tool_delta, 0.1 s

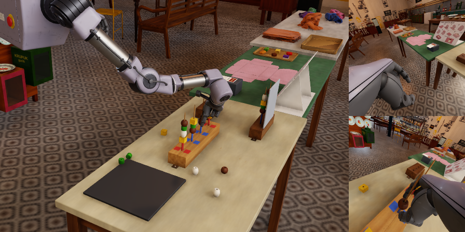R 168 749 1539, -27 96 2, 18 3 98, 20, tips 14 22 125, 23 70 126, 5 44 66, -12 41 59, -27 39 53. L -352 524 2072, 28 93 -25, -56 -6 -82, 18, tips 15 -24 124, 22 -69 126, 5 -44 74, -11 -40 66, -27 -38 59. Base. Camera 857, 2 43 90, 100 -6 0

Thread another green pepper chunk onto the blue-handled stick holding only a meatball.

R505500482500500499503t501498500i500503500m500500506r500499505l501498505 L500500500500500500501t500500500i500500500m500500500r500500500l500500500 B500500500
